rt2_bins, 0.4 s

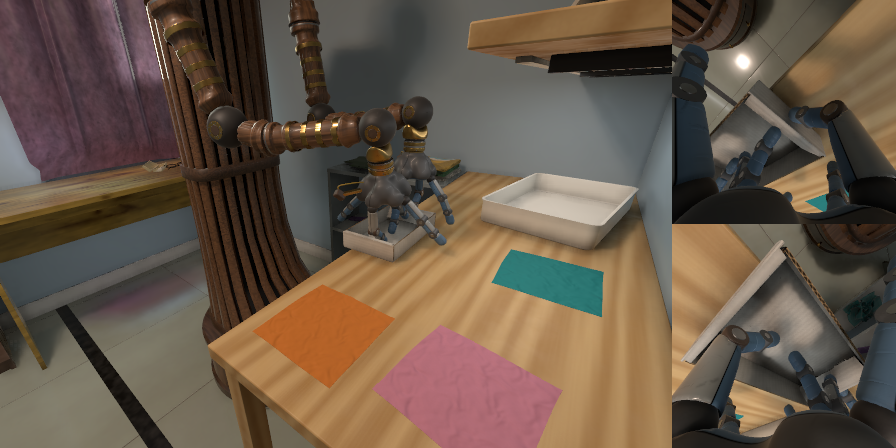R 608 0 825, -1 21 -98, -9 97 21, 26, tips 0 -22 178, 146 0 157, 0 24 179, -145 0 159. L 591 142 835, 1 -7 -100, -6 100 -7, 23, tips 0 23 178, 127 0 172, 0 -20 176, -125 0 173. Base. Camera 1010 -642 1178, -62 68 -40, 75 66 -4

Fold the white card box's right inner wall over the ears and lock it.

0 128 128 128 128 128 128 201 128 128 128 128 128 128 128 128 128 128 128 128 128 128 122 142 129 128 228 128 128 128 128 128 128 128 128 128 128 128 128 128 128 128
